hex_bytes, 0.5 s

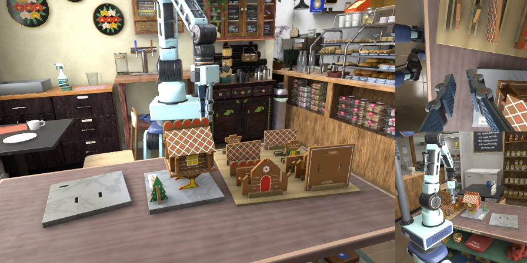R 21 243 916, 0 100 0, 53 0 -85, 22. Base. Camera 427, -1 31 95, 100 4 0

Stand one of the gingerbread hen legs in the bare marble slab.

BCA89099A7E880DBDED7B800800800
